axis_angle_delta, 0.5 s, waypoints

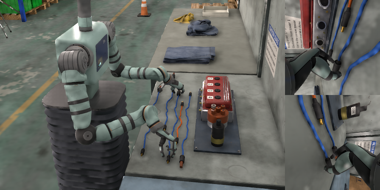R 429 -263 819, 1 -54 -84, 100 1 0, 16, tips 13 20 104, 13 59 105, 5 37 63. L 418 363 821, -1 55 -84, -100 -2 0, 20, tips 13 -17 104, 13 -62 105, 5 -37 62. Base. Camera 576 -1479 1729, -18 88 -45, 98 18 -4

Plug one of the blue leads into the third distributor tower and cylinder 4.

right position: 0.1 -0.4 -0.5; rotation: 0.94 -0.18 0.28 0.1; gripper: 1.2; thumb: 0.0 0.4 0.0; index: 0.0 -0.4 0.0; middle: 0.0 0.0 0.0
left position: 0.0 0.3 -0.5; rotation: -0.43 -0.88 -0.17 0.1; gripper: 1.6; thumb: 0.0 -0.4 0.0; index: 0.0 0.3 0.0; middle: 0.0 0.0 0.0
base: 0.0 0.0 0.0
